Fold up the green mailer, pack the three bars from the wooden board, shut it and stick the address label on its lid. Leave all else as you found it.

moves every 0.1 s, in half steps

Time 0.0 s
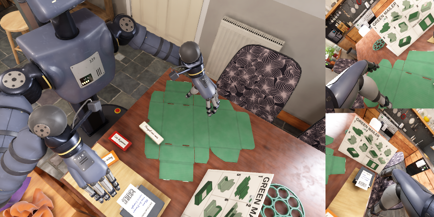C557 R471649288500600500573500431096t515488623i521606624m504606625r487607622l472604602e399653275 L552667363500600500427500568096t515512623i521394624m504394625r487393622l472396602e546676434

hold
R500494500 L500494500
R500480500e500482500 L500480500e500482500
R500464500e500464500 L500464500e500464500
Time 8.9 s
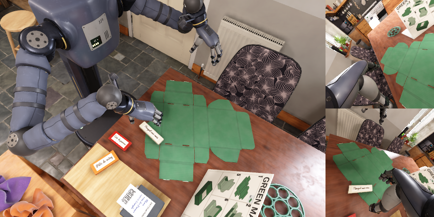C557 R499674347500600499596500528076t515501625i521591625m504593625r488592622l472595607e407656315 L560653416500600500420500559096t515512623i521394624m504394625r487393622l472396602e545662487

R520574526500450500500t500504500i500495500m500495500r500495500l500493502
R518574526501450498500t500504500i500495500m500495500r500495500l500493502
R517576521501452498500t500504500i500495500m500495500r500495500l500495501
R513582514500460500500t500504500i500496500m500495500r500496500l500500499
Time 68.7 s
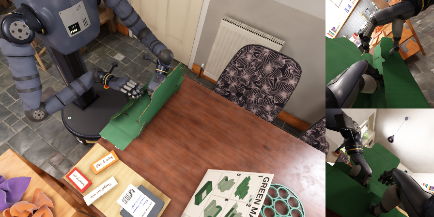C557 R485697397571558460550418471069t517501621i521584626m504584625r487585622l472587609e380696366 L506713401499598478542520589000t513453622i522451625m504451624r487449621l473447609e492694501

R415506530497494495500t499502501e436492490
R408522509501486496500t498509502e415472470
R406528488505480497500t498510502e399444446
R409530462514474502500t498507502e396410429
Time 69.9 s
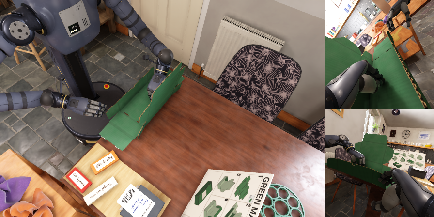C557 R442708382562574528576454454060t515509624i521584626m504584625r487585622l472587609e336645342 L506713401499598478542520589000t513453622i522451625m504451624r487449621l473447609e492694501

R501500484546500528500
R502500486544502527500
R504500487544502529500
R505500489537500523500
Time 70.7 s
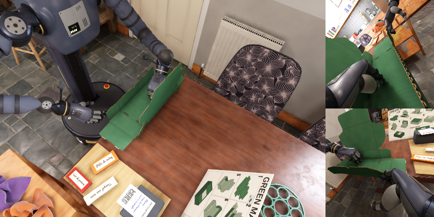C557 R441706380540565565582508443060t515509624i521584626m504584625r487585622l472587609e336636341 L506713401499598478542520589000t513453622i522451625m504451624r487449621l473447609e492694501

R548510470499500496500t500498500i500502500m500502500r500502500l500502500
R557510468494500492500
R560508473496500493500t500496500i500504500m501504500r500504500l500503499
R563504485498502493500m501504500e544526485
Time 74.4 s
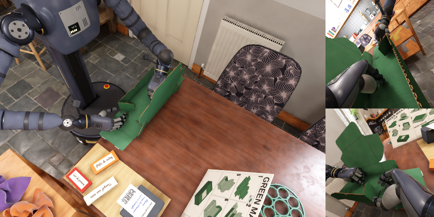C557 R467704374553538576582499443041t515519624i521575625m504574625r487574622l472577610e348658341 L506713401499598478542520589000t513453622i522452625m504451624r487449621l473447609e492694501

R476490423485500508500t500497500i500504500m500505500r500505500l500504500
R513494418484500506500t500492501i500510500m500510500r500510500l500509499
R548502420485500502500t500490501i500510500m500510500r500511500l500509498
R568504428486500498500i500509500e552510484
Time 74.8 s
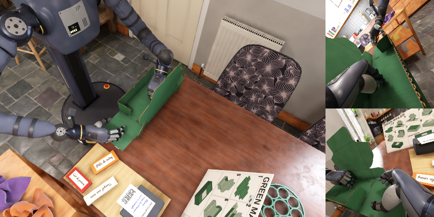C557 R467703355552549570582495443066t515507624i521588625m504587625r487587622l472590609e350650337 L506713401499598478542520589000t513453622i522452625m504451624r487449621l473447609e492694501

R574506432486502498500e558518487
R575506434486506498500
R575506434486512498500l500501500
R574508436485522500500
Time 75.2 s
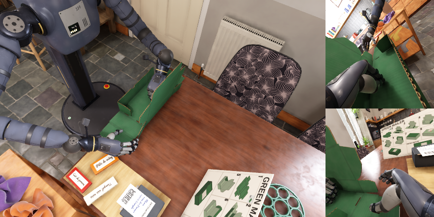C557 R482704341555555563580488441076t515502625i521592625m504592625r487592622l472593608e364653335 L506713401499598478542520589000t513453622i522452625m504451624r487449621l473447609e492695501

R570508437485530502500
R564510443485540502500
R559512461485542502500
R560518502489532503500
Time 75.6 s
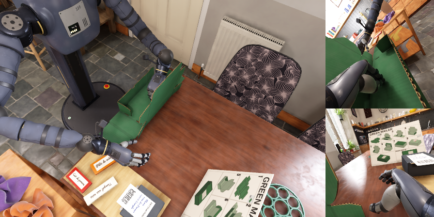C557 R495705329567560543564482426076t515502625i521592625m504592625r487592622l472593608e375653333 L506713401499598478542520589000t513453622i522452625m504451624r487449621l473447609e492695501

R550520537493514502500
R517520551498486501500
R482516547500464500500
R465510544502460499500
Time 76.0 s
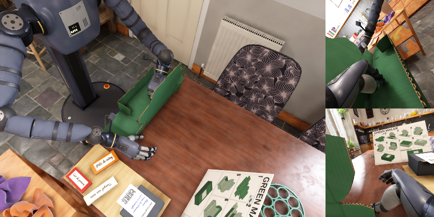C557 R500708338565562543567479429075t515502625i521592625m504592625r487592622l472593608e378656334 L506713401499598478542520589000t513453622i522452625m504451624r487449621l473447609e492695501

R464508548504466499500
R470506554507474498500
R480504557512482495500
R494502559516488494500
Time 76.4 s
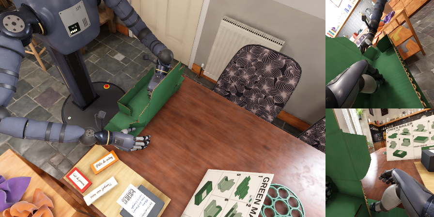C557 R492708350557558558579480443074t514503625i521592625m504592625r487592622l472593608e372659336 L506713401499598478542520589000t513453622i522452625m504451624r487449621l473447609e492695501

R508500559521494498500t501502499i500495500m500495500r500495500l500496501
R526498555529496500500
R537496546535496502500t501508500i500490500m500490500r500491500l500492501
R537496529532498505500t501503500i500498500m500499500l499497499
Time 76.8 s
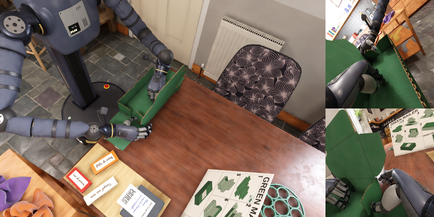C557 R496706363555545571582490443065t514506624i521586625m504586625r487587622l473584610e375664338 L506713401499598478542520589000t513453622i522452625m504451624r487449621l473447609e492695501

R534494514525500507500t501511500i500495500m500498500r500494500l499498499
R522496504515500504500t502522498i500490500m500495500r500495500l499498498
R513500499t502522497i500488499m501493499
R510500501t501515498
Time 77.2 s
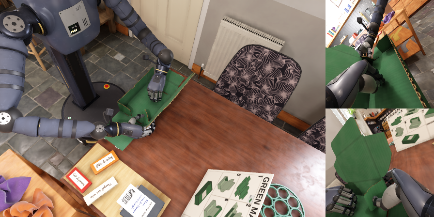C557 R500705365554537576582500442039t515524623i521576625m504580625r487579622l472581609e380663337 L506713401499598478542520589000t513453622i522452625m504451624r487449621l473447609e492695501

Rt500508499i500492499m500493500r500497500l500498500
Ri500493499m500493500r500492500l500492500
Rt501507499i500492499m500493500r500491500l500491500
R505504497t501509498i500492499m500494499r500491500l500492500
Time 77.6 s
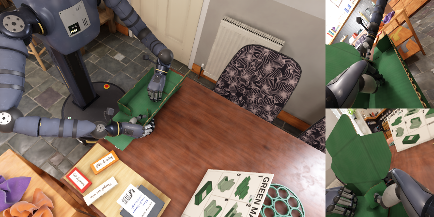C557 R500704366554537576582500442025t515531623i521569624m504572624r487572622l472574609e380663337 L506713401499598478542520589000t513453622i522452625m504451624r487449621l473447609e492695501

Rt501510497i500493499m500495499r500494500l500494500
Rt500506499m500496500r500496500l500495500
Ri500495499m500497500r500496500
Ri500495499m500497500l501497500
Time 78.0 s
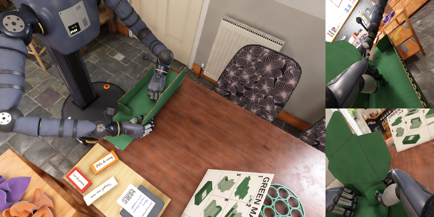C557 R501704366554537576582499442015t516537622i521565624m504567624r487566622l472567609e381663337 L506713401499598478542520589000t513453622i522452625m504451624r487449621l473447609e492695501

Rt500504499i500494499m500497500r500497500l501497500
Rt500505499r500498500
Rm500498500r500498500l500498500
R503506497t500506499i500495500m500498500r500498500l500498500
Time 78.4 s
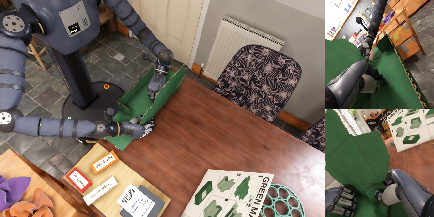C557 R501704366554537576582499442010t516538622i521562624m504564624r487562622l473564609e381663337 L506713401499598478542520589000t513453622i522452625m504451624r487449621l473447609e492695501

Rm500498500r500498500l500498500
Ri500494499m500498500r500497500l500498500
Rt500505498i500493498m500497500r500497500l500497500
Rt500505498
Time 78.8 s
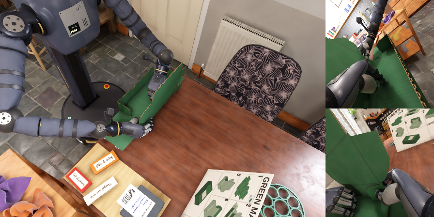C557 R501704366554537576582499442006t516540622i521560624m504561624r487559622l473562609e380663337 L506713401499598478542520589000t513453622i522452625m504451624r487449621l473447609e492695501

Rt500505498m500498500r500498500l500498500
Rt500504499i499495499
Rt500501500i499497499l500499500
R502506499t500500501i500498500
R498506499t500501500i500499500
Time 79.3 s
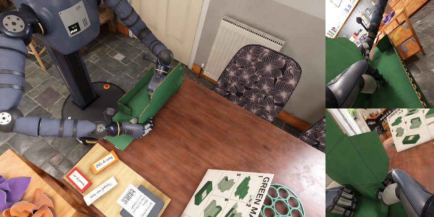C557 R500704366554537576582499442005t516540622i521559624m504559624r487557622l473559609e380663337 L506713401499598478542520589000t513453622i522452625m504451624r487449621l473447609e492695501

R494506500
R489504501t500500499i500501499m500501500r500501500l500502500
R485504500t500502499i500498499m500499500r500499500l500499500
R482504497t500501499i500500499m500500499r500499499l500501500
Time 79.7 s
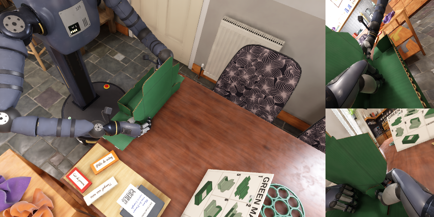C557 R498704367554537576582499442007t516539622i521560624m504561625r487561623l472560609e378663337 L506713401499598478542520589000t513453622i522452625m504451624r487449621l473447609e492695501

R479506494t500500499i500501500m500500499r500498499l500502500
R473506484t500487501i500511500m500509499r500509498l500514500
R470506475t499485503i500513501m500511500r501509498l500508500
R467506462t499486502i500513500m500510499r501509497l500512500
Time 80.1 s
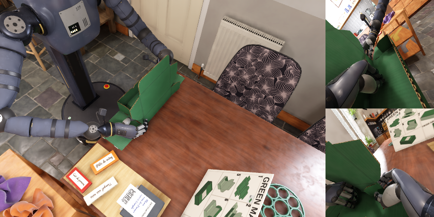C557 R492705364554537576582499442026t516530623i521570625m504571625r487571622l472569609e372662337 L505713401499598478542520589000t513453622i522452625m504451624r487449621l473447609e492695501

R468502453i500505501m500507500r501504499l500504500 Lt506475486
R463494440499500502500t500489500i500506500m500507500r500507500l500511500
R456480427496500501500t500495501i500502501m500503501r500504501l500511500
R450474434484504499500t500489501i500507500m500505501r500508500l500511500
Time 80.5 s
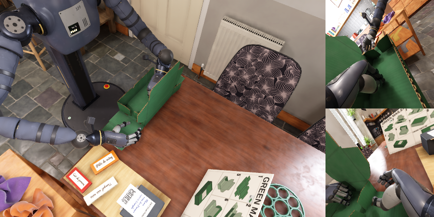C557 R483702352554539575582499442046t515518624i521579626m504580625r487579622l472580609e364657336 L505713401499598478542520589000t513453622i522452625m504451624r487449621l473447609e492695501

R447476454468508497500t500494501i500501500m500503501r500503500l500509500
R451484476457512496500t500490500i500508500m500507500r500508500
R457490492453514497500t500498500i499500500m500501500r500499500
R462494504451512496500t500492500i500507500m500506500r500507500l501503499
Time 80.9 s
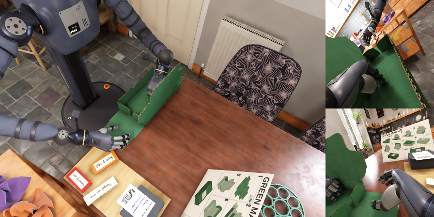C557 R472698345561557556576479439061t515510625i521585626m504585626r487585622l472589609e350651338 L505713401499598478542520589000t513453622i522452625m504451624r487449621l473447609e492695501

R466494511451512496500t500497500i500502500m500502500r500503500l501500500
R470494517451512498500t500496500i500504500m500503500r500505500l500501500e457500521
R477494523451510498500t500498499i500500499m500500499r500500499l500499500e467494513
R483492531451508496500t500501500m500499500r500499500
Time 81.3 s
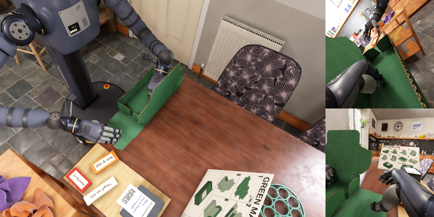C557 R464697348566571525570455445067t515505625i521588626m504588626r487589622l473589609e340650342 L505713401499598478542520589000t513453622i522452625m504451624r487449621l473447609e492694501

R488492540451508498500t500499500m500499500r500499500
R493492548450508500500t501503500i500497500m500499500r500498500l499501500
R495496553450508500500t501511500i500493501m500497500r500499500l499502499
R491508560453510497500t500502500i500500501m500499500
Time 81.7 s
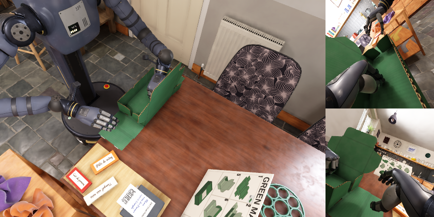C557 R461694357567574493567436462061t515509625i521584625m504586625r487587622l473587610e340654343 L505713401499598478542520589000t513453622i522452625m504451624r487449621l473447609e492694501

R485522566455514491500t500497500i500503500m500502500r500502500l500503499
R480542569465520486500t500492500i500506500m500504500r500503500l499506498e511598549
R475560566478526481500
R482550547490520485500m500502500
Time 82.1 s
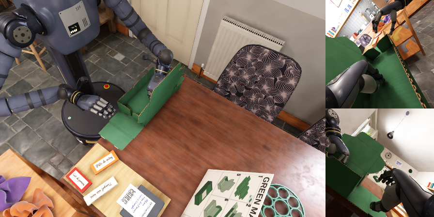C557 R456701371570561464555421472068t515505625i521588626m504589625r487589622l473589609e341674354 L505713401499598478542520589000t513453622i522452625m504451624r487449621l473447609e492695501

R494526521
Rl500503499
hold
hold
hold
